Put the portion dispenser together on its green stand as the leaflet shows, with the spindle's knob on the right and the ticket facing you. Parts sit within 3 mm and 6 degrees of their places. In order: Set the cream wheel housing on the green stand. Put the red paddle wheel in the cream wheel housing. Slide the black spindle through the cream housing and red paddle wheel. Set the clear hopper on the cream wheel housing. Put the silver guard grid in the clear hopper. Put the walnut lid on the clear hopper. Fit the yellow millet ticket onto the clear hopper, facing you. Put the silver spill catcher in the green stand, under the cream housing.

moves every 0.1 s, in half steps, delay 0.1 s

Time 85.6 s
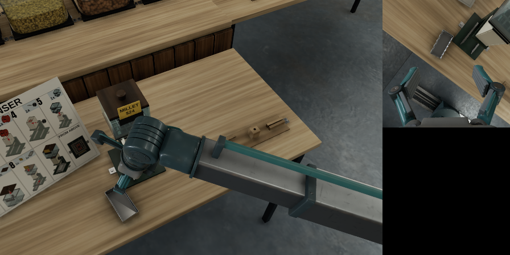C552 R461681352468592525541490591090e503635332

R482602481504546521500
R485606484504546521500
R486608485505544523500
R489614491505544520500
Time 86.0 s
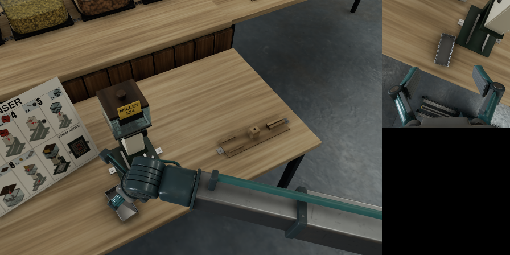C552 R458698349465587536564494577090e502652324

R490616493505540520500
R496610496502530514500
R497596497
R501564499
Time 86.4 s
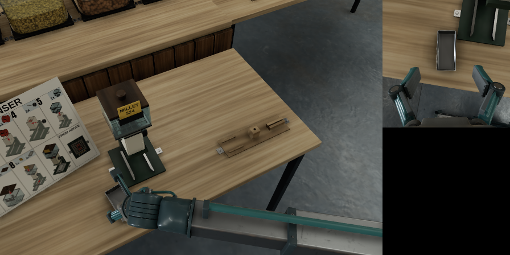C552 R456716348465582545579500561090e501670319

hold
R501512499
hold
hold
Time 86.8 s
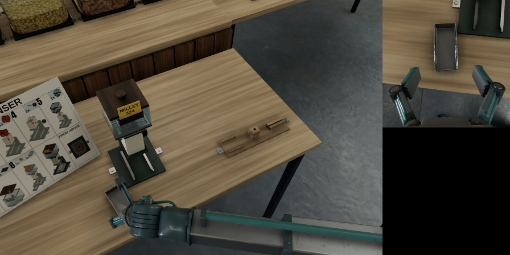C552 R457722348465582545580500560090e501674319

hold
R496514504500502500482
R491528508
R490540512
R488544514500502500500
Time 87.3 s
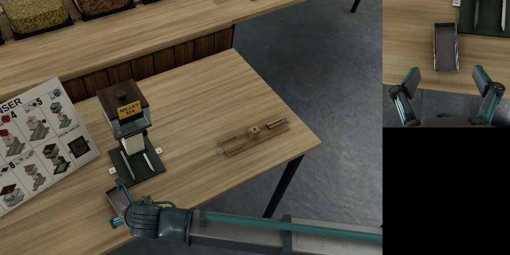C552 R456725349466582546580500560086e500677319

R491544514
R491542511
R493532510
R496522507
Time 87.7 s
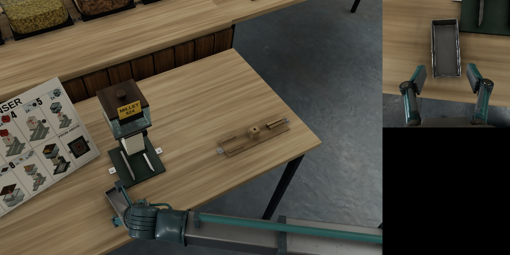C552 R454732351466582546581500559072e498683321

R497514506
hold
hold
R500500500500500500460
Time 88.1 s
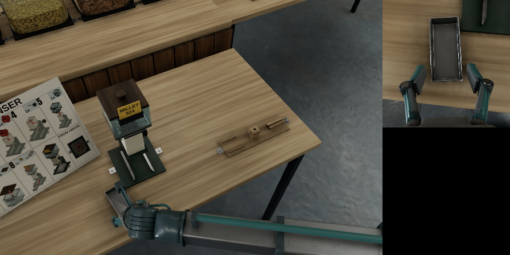C552 R453734352466582546581500559072e497684322

R500500500500500500460
R500500500500500500460
R500500500500500500460
R500500500500500500460
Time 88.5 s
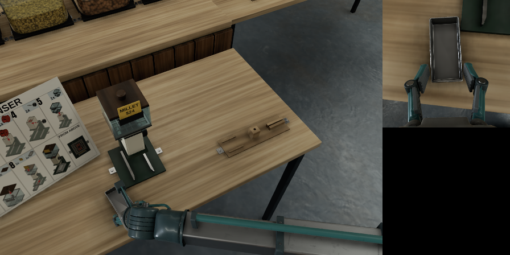C552 R453734352466582546581500559056e497684322

R500500500500500500490
R500500500500500500490
R500500500500500500490
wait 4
R503476500
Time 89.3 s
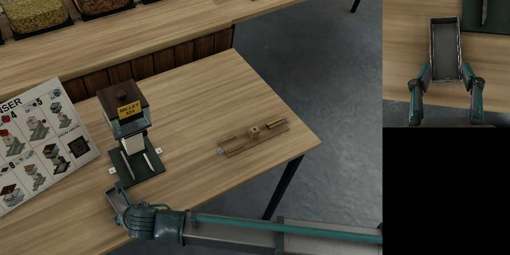C552 R453734352466582546581500559055e497684322

R511452503500504500500
R545442510500508500500
R583450518500514500500
R614478528500518500500
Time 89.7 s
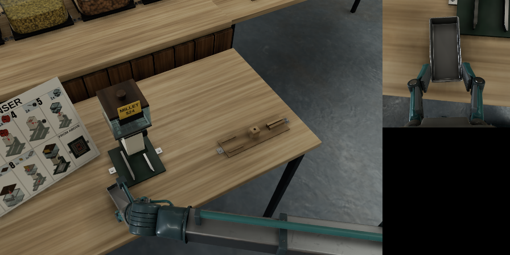C552 R459727353468582547583500556055e502677322

R621504532500520500500
R592528534
R553538533501510499500
R520530525
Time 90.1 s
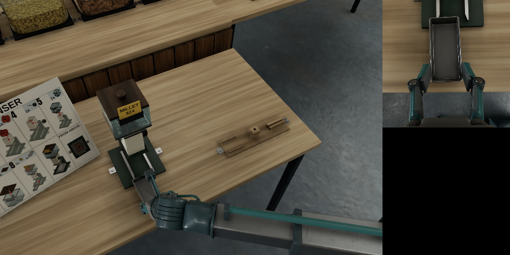C552 R475729358472582550587500549055e516679325

hold
R501506504
hold
hold
hold
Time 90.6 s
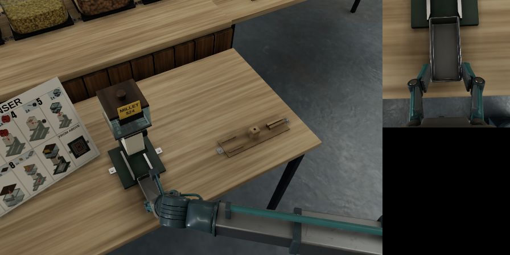C552 R476731360473582550588500548055e516681326

R491500514501498501500
R483500529
R473500550
R465500562
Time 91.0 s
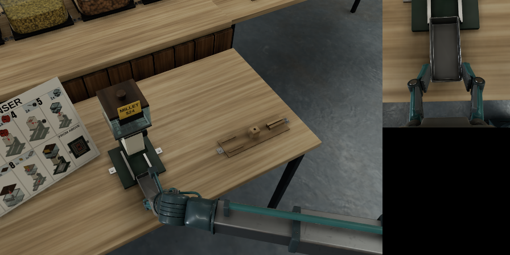C552 R474731364472582550588500548055e514682330

R462500571
R459500571
R459500574
R459500574501500501500
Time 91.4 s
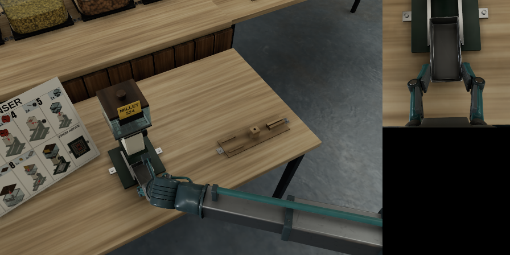C552 R468731375472582550588500548055e507682340

R461500569
R464500567
R471500551
R479500539
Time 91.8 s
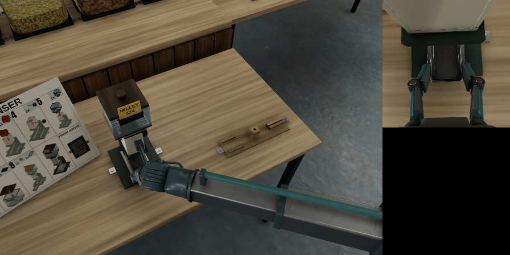C552 R461732386472582551588500548055e501682350

R486502524
R491504517
hold
hold
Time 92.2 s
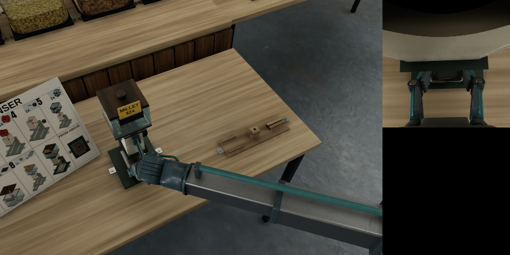C552 R460732389472582551588500548055e499683353

R497502506500500500515
hold
hold
hold
hold
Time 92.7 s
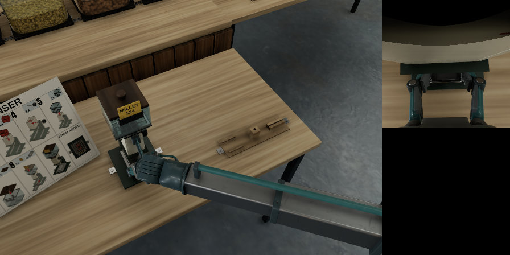C552 R459732390472582551588500548066e499683353

hold
hold
hold
R506490486
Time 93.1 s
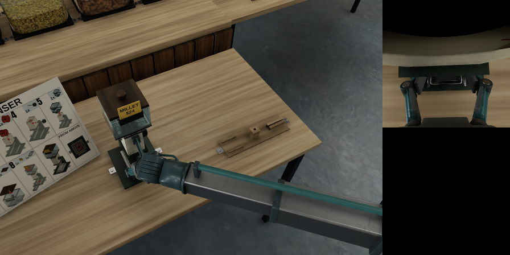C552 R459732390472582551588500548070e499683353

R514480474
R521468458
R529462451500500500526
R530454447
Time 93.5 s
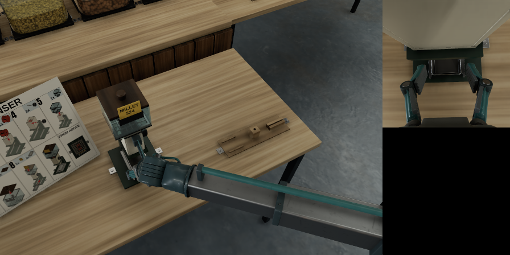C552 R462728385472582551588500548070e502679348

R530448444
R530440442
R532434443
R529438451
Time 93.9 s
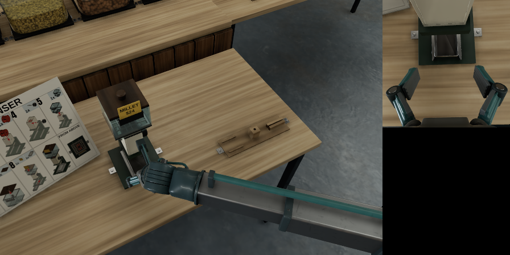C552 R467719375472582551588500548096e507671340

R524450461
R512470475
hold
hold
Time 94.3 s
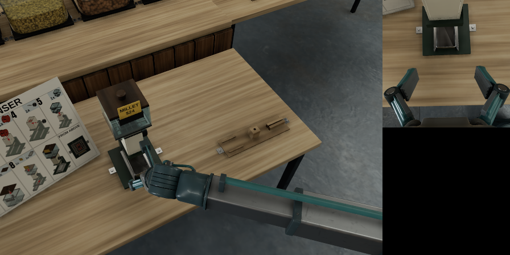C552 R470712370472582551588500548096e510665335

R500500500
hold
hold
hold
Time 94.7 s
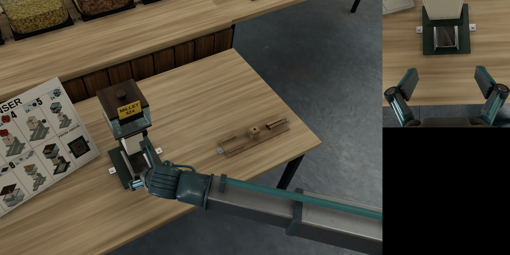C552 R470712370472582551588500548096e510665335

hold
hold
hold
hold
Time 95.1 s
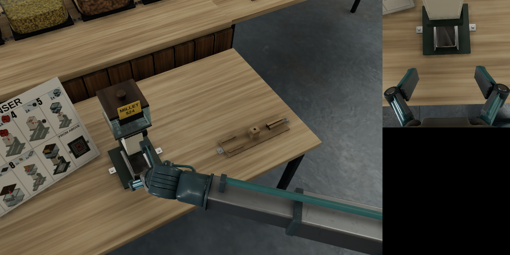C552 R470712370472582551588500548096e510665335

done
